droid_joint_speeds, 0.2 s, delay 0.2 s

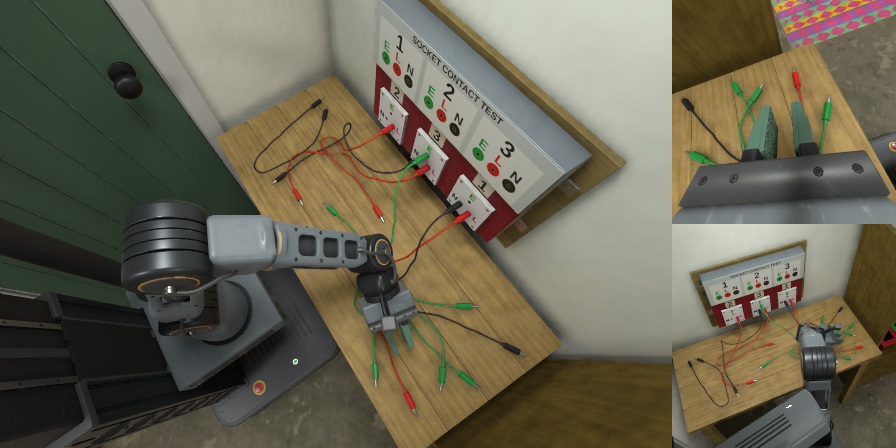R joints 22 16 122 -75 62 -48, 368 -300 852, -19 -85 -50, -97 23 -1, 20. Torso joints 315. Base. Camera 294 -270 1541, 15 33 -93, 82 -56 -7

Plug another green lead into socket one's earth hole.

[0.13, 0.18, 0.04, 0.20, 0.13, 0.33, 0.79, 0.000, 0.000, 0.000, 0.00]
